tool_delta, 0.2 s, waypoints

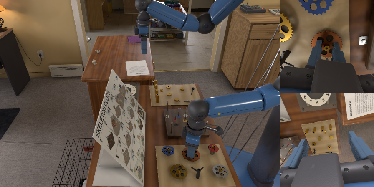R 7 477 1088, 0 100 0, -2 0 100, 94. L 194 722 595, 0 100 0, 36 0 93, 27. Base. Camera 752, -1 58 81, 100 2 0

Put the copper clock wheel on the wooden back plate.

R500500500 L500501500500500500473 B500500500
